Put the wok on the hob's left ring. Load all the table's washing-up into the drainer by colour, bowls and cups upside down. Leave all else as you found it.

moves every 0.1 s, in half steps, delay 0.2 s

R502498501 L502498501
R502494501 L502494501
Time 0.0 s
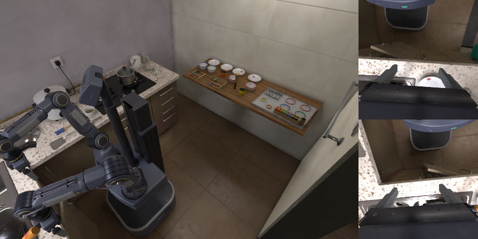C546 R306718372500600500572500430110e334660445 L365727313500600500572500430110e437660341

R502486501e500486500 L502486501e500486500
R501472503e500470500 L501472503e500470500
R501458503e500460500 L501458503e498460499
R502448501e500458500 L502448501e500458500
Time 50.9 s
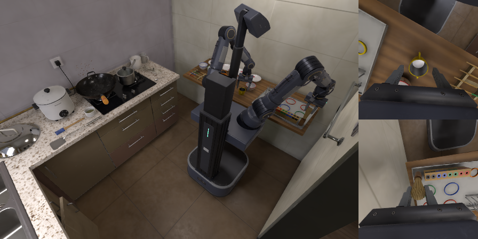C546 R711729484503600503432500573032e651627452 L627751578499600500407499537076e575632574

L498516499
hold
hold
L496498498498500499474
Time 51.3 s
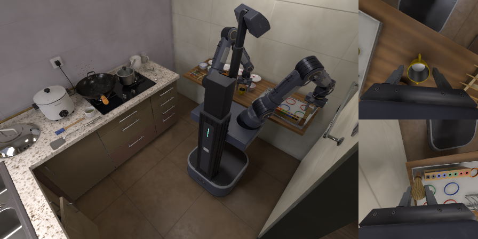C546 R711729484503600503432500573032e651627452 L627756578500600501407500538076e580634575

hold
L498500499500500500500
hold
hold
L497498501
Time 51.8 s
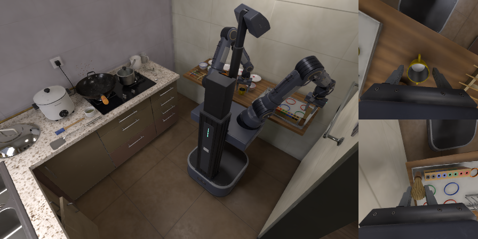C546 R711729484503600503432500573032e651627452 L627756578500600500407500538075e580634576

hold
hold
L498498499500500500495
hold
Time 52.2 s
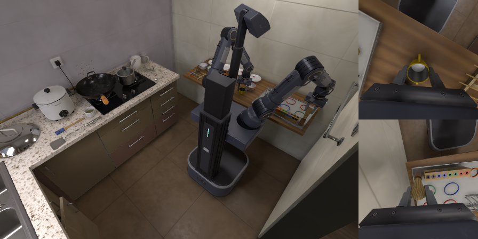C546 R711729484503600503432500573032e651627452 L627756578500600500407500538054e580634576

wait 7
L497500501
hold
L497498501
hold
hold
R498498499500500500513 L498472499
R498494499 L498446499
R496472500 L501440498497502492500
R493448506 L503446497491504485500
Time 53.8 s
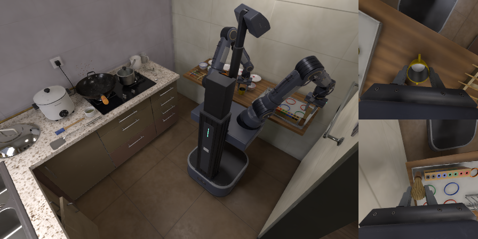C546 R711729484503600503432500573032e651627452 L626754579500600500407500538054e578633575

R485434520505500504500 L502458496485504479500
R475436533511500511527 L504470495481506473500
R465450548518498520500 L506474496480506470500
R456466560522498524500 L508474497480506470500
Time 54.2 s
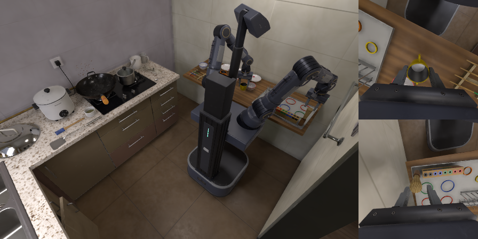C546 R710720486502600504432498573045e647626451 L627743578510599494409511539054e566630575

R454484563524498525500 L508476497482506471500
R452494564524498525500 L508474497483506469500
R451500566526498526500 L506472496483506469500
R451502566526498526500 L506472496480508470500
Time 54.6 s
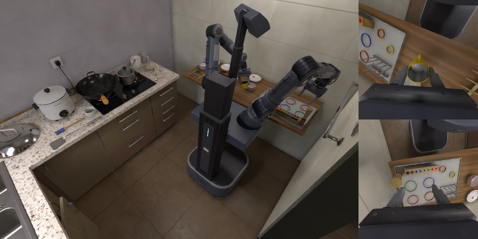C546 R701713498486597519433477570072e647626451 L629737577530593479416537540054e554631579

R454504563524498525500 L508474497480508470500
R454502565523498527500 L509472499481506468500
R452502564526498526500 L509472499483506469500
R452502564526498526500 L507472499483508469500
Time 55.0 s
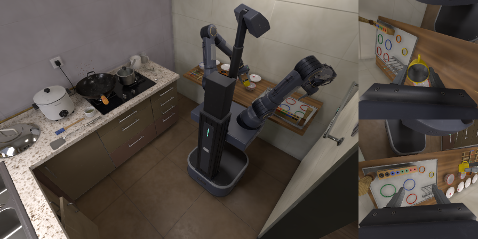C546 R691713512468588536439452563072e652627453 L631732577548580464429560537054e545633583

R454500563524498525500 L509472499482508471500
R454500565524498525500 L510472502480506470500
R454500565526498526500 L510472502481506468500
R455500561524498525500 L509472504483506469500e479544545
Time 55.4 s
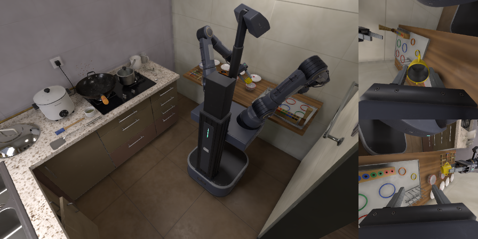C546 R683714525453574548448433552072e659629457 L633727577561564453444577531054e540638589

R455500561524498525500 L511474505482506471500e483550547
R455498561524500525500 L510476506482506471500
R455498561526500526500 L512476507480508470500
R455498561526498526500 L512476507480506470500
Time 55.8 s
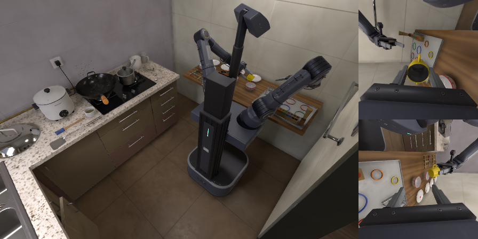C546 R673714539440554559462416538072e668633462 L635721578571542443464591521054e536647598

R458498560524498525500 L511480509484506472500
R458498559524498525500 L510484508487504475500
R460498555522498524500 L508488508487504479500
R467498547519500521500 L507492505489504485500
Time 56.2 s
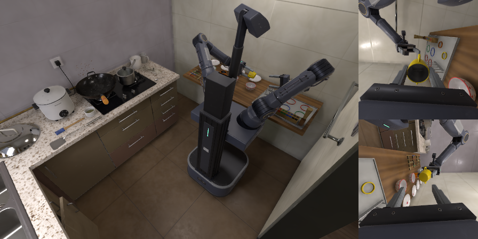C546 R663714555430526567481403518072e680640469 L638715580574514434488599508054e534659608

R472496536517500516500 L504494502
R480498527512500512500 L501496498499500497500
R488498514
hold
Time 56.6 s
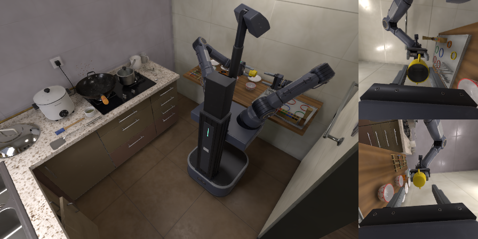C546 R655714566427504568497400503072e690651476 L640714582573500432500600500054e535667613

R499498497500500500500
hold
hold
hold
hold
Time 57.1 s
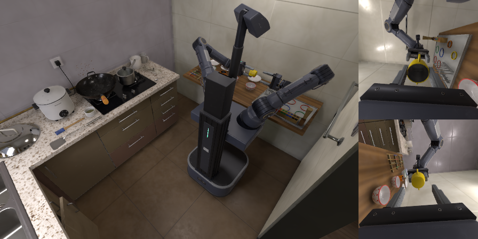C546 R654714568427500568500400500072e692653478 L640714581573500432500600500054e535667613

R500500496 L500498496
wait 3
R487498510
R476498522
R466498529
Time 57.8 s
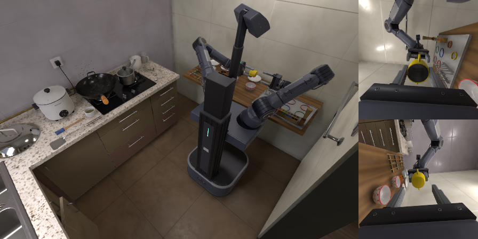C546 R654714568427500568500400500072e692653478 L640714581573500432500600500054e535667613

R461498531501500498500
R461498531
R465498531
R472500525
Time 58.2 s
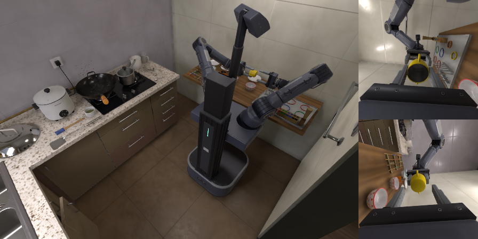C546 R648714574427501568499400500072e692654482 L640714581573500432500600500054e535667613

R477500519
R488498508
R496498500
hold
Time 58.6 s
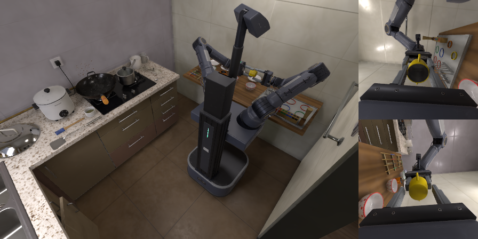C546 R642714579427501568499400500072e692656487 L640714581573500432500600500054e535667613

R499498497500500500472
hold
hold
hold
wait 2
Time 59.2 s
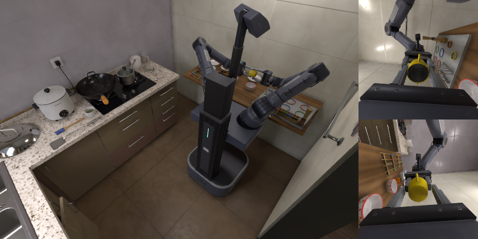C546 R641714580427501568499400500072e692656487 L640714581573500432500600500054e535667613

hold
hold
R501498498500500500493
R501498498500500500504
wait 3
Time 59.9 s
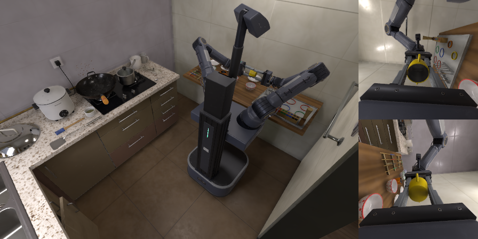C546 R641714580427501568499400501049e692656487 L640714581573500432500600500054e535667613

hold
hold
hold
L498500499500500500520
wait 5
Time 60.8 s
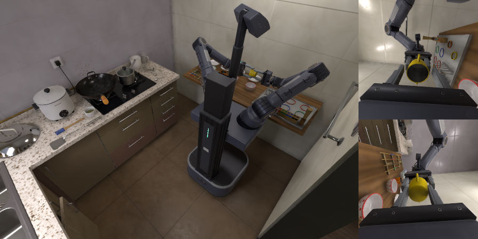C546 R641714580427501568499400501049e692655487 L640714581573500432500600500074e535667613

R506500492497500497500 L488498508
R519502480492500492500 L470498526
R527504472488500486500 L457502541501496507500
R527506472482500480500 L461504542501490518500
R526506474478500476500 L465506542501484524503
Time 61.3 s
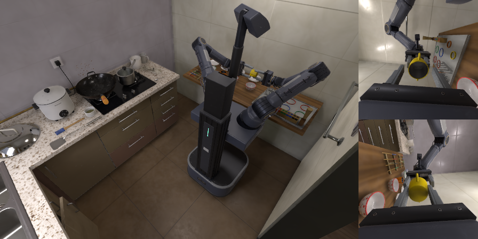C546 R642714579427503568498400502049e690653485 L638714583573500432500600500074e533666612

R526506474474502474500 L471508540501482529500
R527508472475502472500 L472508541502480531500
R527508470475500472500 L474508541501480533500
R527506470474500474500 L474508541502480531500
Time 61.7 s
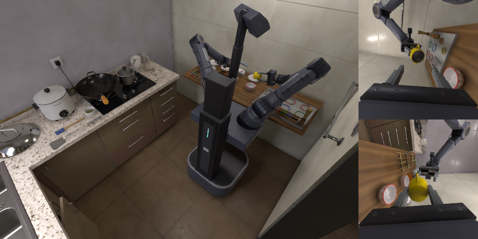C546 R649716573430527566480404519049e682643480 L629715594579513440484599500077e528657605

R530506469474502474500 L475508544502480531500
R528506468475502472500 L473510543501480533500
R526506468475500472500 L476510542502480531500
R525508467474500474500 L476510542502480531500
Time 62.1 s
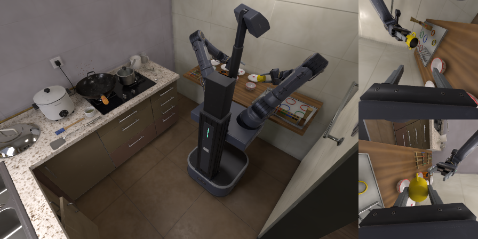C546 R655717566439553559462415537049e672635476 L624717603581533453461592497077e528647596

R523514466474500474500 L477510545502480531500
R519522471474500474500 L475510546502480531500
R514530478474502474500 L475510544502480531500
R509536482475502472500 L475510544501480533500
